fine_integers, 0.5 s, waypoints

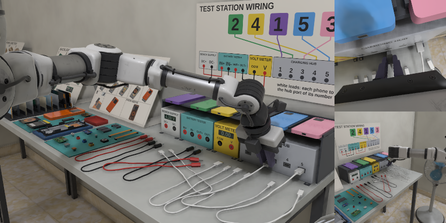R 807 -324 43, 47 -15 -87, -30 -95 0, 15. Camera -11 -479 407, 84 47 -27, 49 -87 -1
80665,-32436,4288,29309,-4433,7656,1482

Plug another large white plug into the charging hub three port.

81659,-32717,4269,29310,-4435,7659,0
